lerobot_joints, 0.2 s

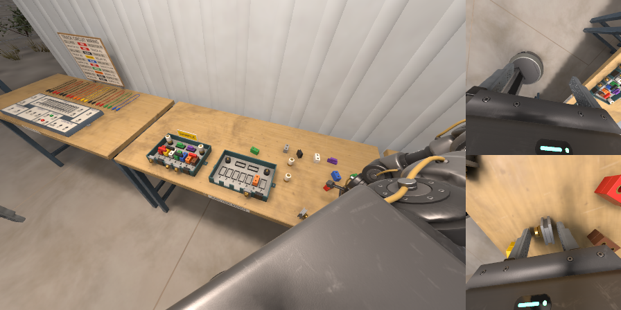R joints 48 92 -115 106 -23 -13 61, 163 -596 28, 0 0 -100, 55 -83 0, 51. L joints 132 52 -127 124 -75 19 -147, 430 370 373, 0 0 -100, 84 -54 0, 110. Torso joints 912. Base. Head -28 49. Camera 119 -38 755, 58 -31 -75, -48 -88 0
{"right_j1.pos": 48.2, "right_j2.pos": 91.8, "right_j3.pos": -115.4, "right_j4.pos": 105.5, "right_j5.pos": -23.4, "right_j6.pos": -13.0, "right_j7.pos": 61.4, "right_grip.pos": 47, "left_j1.pos": 132.3, "left_j2.pos": 52.0, "left_j3.pos": -127.4, "left_j4.pos": 123.5, "left_j5.pos": -74.5, "left_j6.pos": 19.3, "left_j7.pos": -146.9, "left_grip.pos": 100, "t1.pos": 911.6, "forward.pos": 0.0, "left.pos": 0.0, "turn_left.pos": 0.0, "pan.pos": -28.5, "tilt.pos": 48.8}

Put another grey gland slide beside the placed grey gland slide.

{"right_j1.pos": 47.6, "right_j2.pos": 90.7, "right_j3.pos": -115.9, "right_j4.pos": 104.5, "right_j5.pos": -22.1, "right_j6.pos": -12.9, "right_j7.pos": 61.0, "right_grip.pos": 47, "left_j1.pos": 132.3, "left_j2.pos": 52.1, "left_j3.pos": -127.4, "left_j4.pos": 123.6, "left_j5.pos": -74.6, "left_j6.pos": 19.2, "left_j7.pos": -146.9, "left_grip.pos": 100, "t1.pos": 911.7, "forward.pos": 0.0, "left.pos": 0.0, "turn_left.pos": 0.0, "pan.pos": -28.5, "tilt.pos": 48.8}
